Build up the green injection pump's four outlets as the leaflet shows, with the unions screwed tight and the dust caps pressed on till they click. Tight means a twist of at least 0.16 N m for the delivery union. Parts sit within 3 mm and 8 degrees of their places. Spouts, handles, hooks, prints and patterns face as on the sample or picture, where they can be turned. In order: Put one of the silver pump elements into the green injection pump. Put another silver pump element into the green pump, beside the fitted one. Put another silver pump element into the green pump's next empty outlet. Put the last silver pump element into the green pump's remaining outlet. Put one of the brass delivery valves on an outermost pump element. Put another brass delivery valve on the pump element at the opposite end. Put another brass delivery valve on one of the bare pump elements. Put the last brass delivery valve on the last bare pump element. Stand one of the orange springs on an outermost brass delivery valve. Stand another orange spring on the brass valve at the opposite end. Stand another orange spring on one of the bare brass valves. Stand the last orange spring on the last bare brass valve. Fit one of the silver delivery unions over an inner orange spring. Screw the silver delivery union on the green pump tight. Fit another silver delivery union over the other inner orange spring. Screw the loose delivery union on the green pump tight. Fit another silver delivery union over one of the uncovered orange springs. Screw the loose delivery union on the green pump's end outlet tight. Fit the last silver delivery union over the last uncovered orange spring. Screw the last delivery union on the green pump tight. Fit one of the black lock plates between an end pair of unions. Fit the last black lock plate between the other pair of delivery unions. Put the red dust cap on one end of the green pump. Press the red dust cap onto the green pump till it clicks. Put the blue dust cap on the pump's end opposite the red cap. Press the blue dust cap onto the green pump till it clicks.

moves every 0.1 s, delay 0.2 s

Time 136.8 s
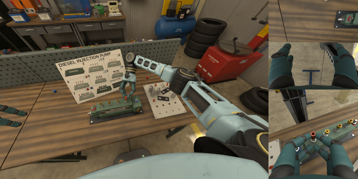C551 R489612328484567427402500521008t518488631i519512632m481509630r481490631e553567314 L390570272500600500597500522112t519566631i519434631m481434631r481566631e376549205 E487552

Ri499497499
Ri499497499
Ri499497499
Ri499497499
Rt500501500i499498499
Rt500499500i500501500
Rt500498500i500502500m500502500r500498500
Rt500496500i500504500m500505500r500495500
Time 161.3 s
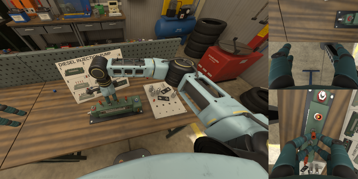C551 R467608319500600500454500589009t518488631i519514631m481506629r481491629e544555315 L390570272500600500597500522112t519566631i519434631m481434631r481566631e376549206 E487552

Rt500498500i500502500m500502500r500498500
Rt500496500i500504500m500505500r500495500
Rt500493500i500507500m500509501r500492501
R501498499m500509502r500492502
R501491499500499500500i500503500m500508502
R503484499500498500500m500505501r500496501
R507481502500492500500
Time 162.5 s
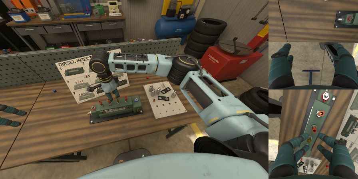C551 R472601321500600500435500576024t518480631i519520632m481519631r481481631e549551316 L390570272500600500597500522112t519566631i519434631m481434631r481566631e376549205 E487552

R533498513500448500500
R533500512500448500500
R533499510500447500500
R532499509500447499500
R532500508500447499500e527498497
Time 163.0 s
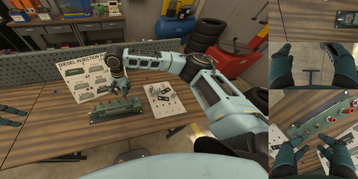C551 R485600327499600500401499514024t518480631i519520632m481519631r481481631e562552316 L390570272500600500597500522112t519566631i519434631m481434631r481566631e376549205 E487552

R532500507500448499500e527498496
R533500505500448500500e528497495
R534499504500448500500
R535499504500448500500
R536499503500447500500
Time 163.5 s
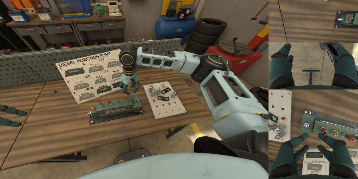C551 R498600330500600500418500443024t518480631i519520632m481519631r481481631e574551315 L390571272500600500597500522112t519566631i519434631m481434631r481566631e376550205 E487552

R536500502500447499500
R537500501500447499500
R539500501500448499500
R540500501500448500500e532498484
R539504501500450500500e531497483
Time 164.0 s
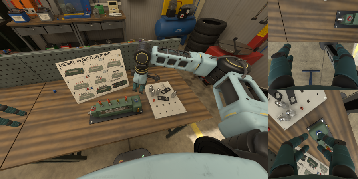C551 R512600332500600500480500402024t518480631i519520632m481519631r481481631e587552310 L390570272500600500597500522112t519566631i519434631m481434631r481566631e376549205 E487552

R538509501500453500500
R534519500500459500500
R529527500500465500500
R523535500500473499500
R518539500500480500500
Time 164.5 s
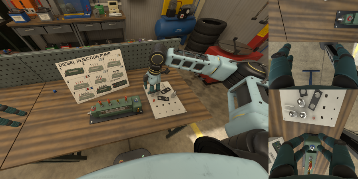C551 R527604333500600500545500411024t518480631i519520632m481519631r481481631e599552303 L390570272500600500597500522112t519566631i519434631m481434631r481566631e376549205 E487552

R512540500500486500500
R509540500501491500500
R506538499501494500500
R504536499
R502530499
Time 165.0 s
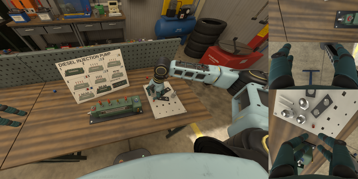C551 R533620333500600500566500425024t518480631i519520632m481519631r481481631e602558300 L390570272500600500597500522112t519566631i519434631m481434631r481566631e376549205 E487552

R501523499
R501514499
hold
hold
hold
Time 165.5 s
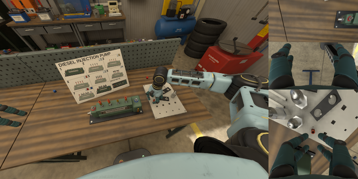C551 R534631333500600500567500426024t518480631i519520632m481519631r481481631e601561300 L390570272500600500597500522112t519566631i519434631m481434631r481566631e376549205 E487552

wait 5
R500499499
hold
hold
R500507500
R500513500
R501517500
R501516499t500506500i500494500m500495500r500504500
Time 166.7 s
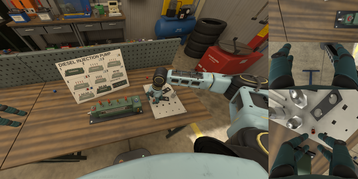C551 R534632333500600500567500426024t518480631i519520632m481519631r481481631e601562300 L390570272500600500597500522112t519566631i519434631m481434631r481566631e376549205 E487552

R501512499
R501508499t500506500i500494500m500495500r500504500
Rt500505499i500494499m500495500r500504500
Rm500496500r500504500
Rt500501500i500499500r500504500
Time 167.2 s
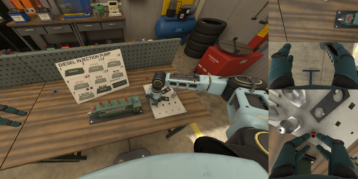C551 R534638333500600500567500426012t518486631i519515632m481515631r481484631e600563300 L390570272500600500597500522112t519566631i519434631m481434631r481566631e376549205 E487552

Rt500503499i500494498m500496499r500503499
Rt500505498i500492497m500495498r500504498
Rt500506498i500491497m500495498r500504498
hold
hold
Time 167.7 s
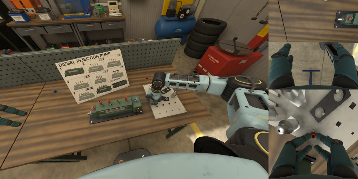C551 R534638333500600500567500426009t518488631i519513631m481509630r481490630e600564300 L390570272500600500597500522112t519566631i519434631m481434631r481566631e376549205 E487552

hold
R501498499
R500489499
R499478499500501500500e502490501
R495465498500504500500e499485504
R489456497500508500500
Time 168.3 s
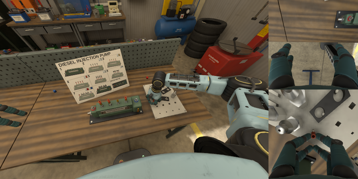C551 R533636333500600500567500426008t518488631i519513631m481507629r481491629e600562300 L390570272500600500597500522112t519566631i519434631m481434631r481566631e376549205 E487552

R478452495500515500500
R468452494499522500500
R459457493499528500500
R453461493500533500500
R448467492500537500500
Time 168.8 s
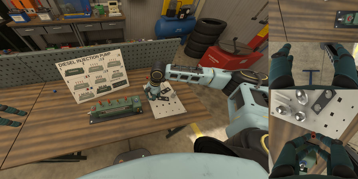C551 R525618332500600500552500415008t518488631i519513631m481507629r481491629e595557305 L390570272500600500597500522112t519566631i519434631m481434631r481566631e376549205 E487552

R445471490500540500500
R443475490500542500500
R442478490500543500500e445491518
R444481491500542501500
R446482490500541501500
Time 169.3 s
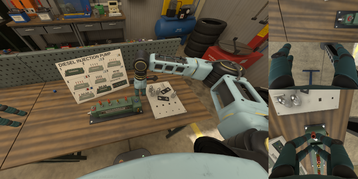C551 R503605329501600500500500400008t518488631i519513631m481507629r481491629e576554314 L390570272500600500597500522112t519566631i519434631m481434631r481566631e376549205 E487552

R450484491500540501500
R453487490500538501500
R459491491500534501500
R465496492501529500500
R475502494501521500500
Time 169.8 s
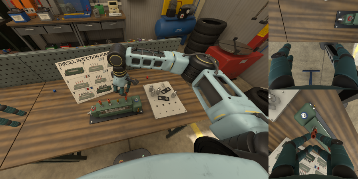C551 R481598325500600499446500416008t518488631i519513631m481507629r481491629e555551316 L390570272500600500597500522112t519566631i519434631m481434631r481566631e376549205 E487552

R484507496501514501500
R493512498500507501500
R498515499
R501512499
hold
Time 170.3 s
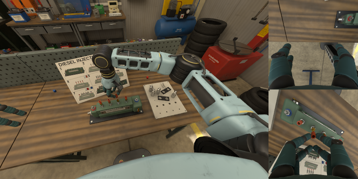C551 R472600324500600500426500432008t518488631i519513631m481507629r481491629e548552316 L390570272500600500597500522112t519566631i519434631m481434631r481566631e376549206 E487552

hold
hold
hold
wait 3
R502504499
R502508499
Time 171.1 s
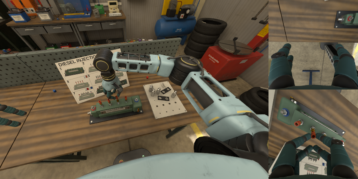C551 R472603323500600500426500432008t518488631i519513631m481507629r481491629e548553316 L390570272500600500597500522112t519566631i519434631m481434631r481566631e376549205 E487552

R503510499
R502510499
R502509499
R501507499
R501505499
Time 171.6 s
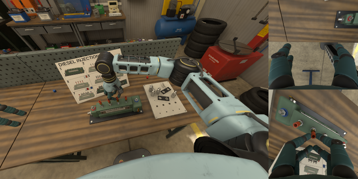C551 R473607323500600500426500432008t518488631i519513631m481507629r481491629e549555316 L390570272500600500597500522112t519566631i519434631m481434631r481566631e376549205 E487552

hold
hold
hold
hold
hold
R502499500t500502500i500495499
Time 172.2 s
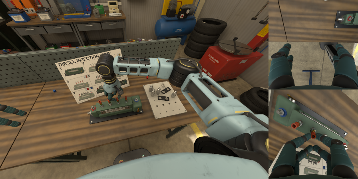C551 R473608323500600500426500432008t518488631i519513631m481507629r481491629e549556316 L390570272500600500597500522112t519566631i519434631m481434631r481566631e376549206 E487552

Rt500501500i500499500
Rt500498500i500502500m500502500r500498500
R501499499t500496499i500504499m500504500r500496500
Rt500493500i500506500m500509501r500493501
R501498499t500494500i500505499m500510501r500492501
R502490499i500503500m500508501r500493501
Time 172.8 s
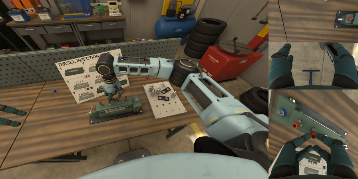C551 R473608324500600500426500432014t518485631i519515631m481509629r481489629e549556316 L390570272500600500597500522112t519566631i519434631m481434631r481566631e376549205 E487552

R503482500t500499500m500505501r500496501e500488501
R508478502501498501500r500498501
R515478505501495501500r500499501
R526483510502490502500r500499501
R537490515503486503500
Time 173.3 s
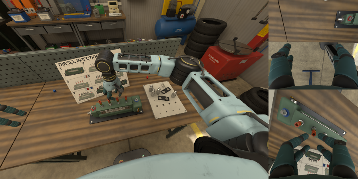C551 R474602324500600500427500431023t518481631i519519631m481518631r481482631e551552316 L390570272500600500597500522112t519566631i519434631m481434631r481566631e376549206 E487552

R548497520504482505500
R555503522504480505500
R559506523504479506500
R560508524503478506500e562503484
R561508525503478506500e558504480
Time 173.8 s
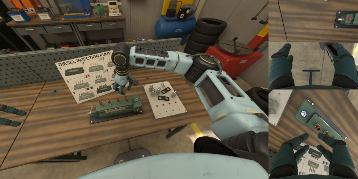C551 R490600332493600504444500417023t518481631i519519631m481518631r481481631e572553315 L390570272500600500597500522112t519566631i519434631m481434631r481566631e376549205 E487552

R561508524503478506500e556502476
R561508524503478506500
R560509524502478506500
R555513522502480506500m500501500
R548518519502482505500
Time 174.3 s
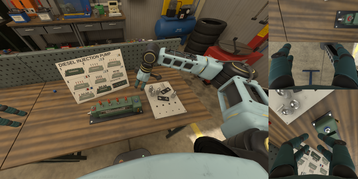C551 R515604342482598504473499404023t518481631i519519631m481518631r481481631e595555305 L390570272500600500597500522112t519566631i519434631m481434631r481566631e376549205 E487552

R536524514501487504500
R525528509501491502500
R514527505501495501500
R507522502
R503514500
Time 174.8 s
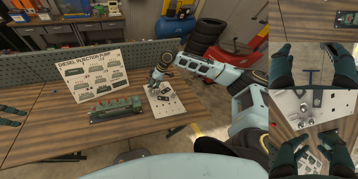C551 R531612349475597501494499400023t518481631i519519631m481519631r481481631e603558299 L390570272500600500597500522112t519566631i519434631m481434631r481566631e376549205 E487552

hold
R500502499500500500500
hold
R500500499
hold
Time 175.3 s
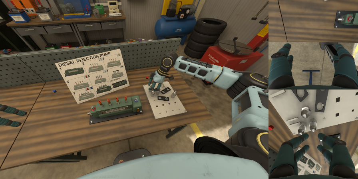C551 R532617350475597501496500400023t518481631i519519631m481519631r481481631e603559299 L390570272500600500597500522112t519566631i519434631m481434631r481566631e376549205 E487552

hold
R501506499
R502513499
R502517499
R502516499t500505500i500495500m500496500r500506500
R501512499
R501508499t500505500i500495500m500496500r500506500
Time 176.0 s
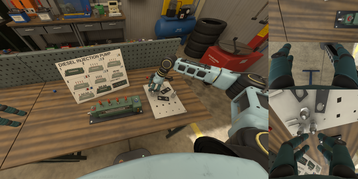C551 R532621350475597501496500400022t518481631i519519631m481519631r481481631e603561299 L390570272500600500597500522112t519566631i519434631m481434631r481566631e376549205 E487552

Rt500505500i500495500m500496500r500506500
Rt500505500i500495500m500496500
Rm500496500
Rt500501499i500498499m500499500r500502499
Rt500504498i500493497m500495498r500506497
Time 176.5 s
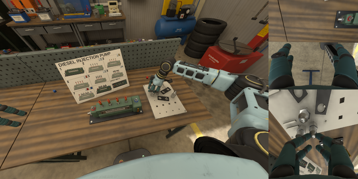C551 R532624350475597501496500400009t518488632i519513632m481513631r481489631e603561298 L390570272500600500597500522112t519566631i519434631m481434631r481566631e376549205 E487552

Rt500508496i500487494m500490495r500511494
Rt500510496i500485493m500488494r500513494
R500498499
R500490498
R499480498500499500500
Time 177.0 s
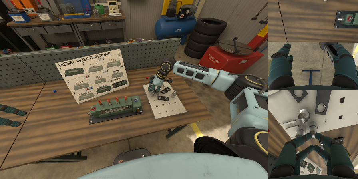C551 R532624350475597501496500400007t518489631i519512631m481508629r481496628e603561298 L390570272500600500597500522112t519566631i519434631m481434631r481566631e376549205 E487552

R496467496500497500500
R491457493500494500500e497486505
R483453489500489500500e494484508
R476452485500484500500
R468456481500479500500
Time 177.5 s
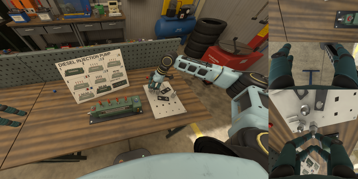C551 R529612348475597500501500400007t518489631i519512631m481508629r481496628e602558299 L390570272500600500597500522112t519566631i519434631m481434631r481566631e376549205 E487552

R463460478500475500500
R459465475500472500500
R456469473499470500500
R453473472500468500500
R451476471499467500500e458491521
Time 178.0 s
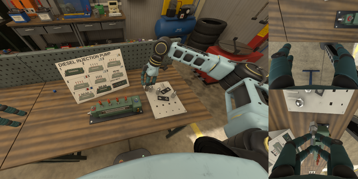C551 R514595339477597491536500407007t518489631i519512631m481508629r481496628e593553307 L390570272500600500597500522112t519566631i519434631m481434631r481566631e376549205 E487552

R451478470500466500500e453489520
R452480470500466500500
R453482471500467501500
R455484473500468501500
R458486474500470501500
